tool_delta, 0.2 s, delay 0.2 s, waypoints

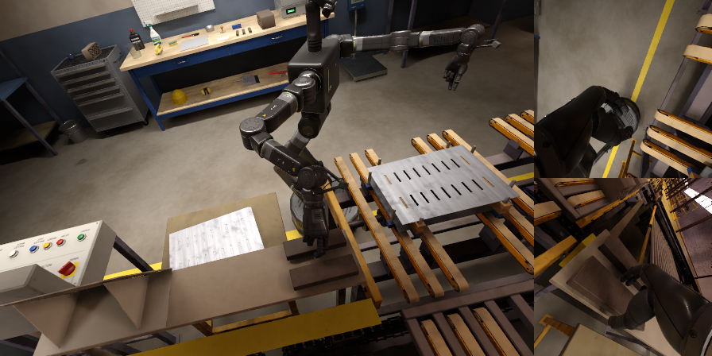R 13 787 460, -26 97 -4, 17 1 -99, 72, tips 15 3 124, 24 91 126, 6 90 125, -10 40 66, -22 39 60. L 766 761 1201, -35 75 -56, -24 -65 -72, 28, tips 15 -25 124, 24 -68 125, 6 -69 125, -10 -40 66, -22 -39 59. Base. Camera 1065, -13 70 70, 98 18 0

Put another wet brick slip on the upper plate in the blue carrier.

R501500506500500501485t500509500i500493500m500491500r500501499l500500500 L501499500500500500500t500500501i500500500m500500500r500500500l501499499 B500500500
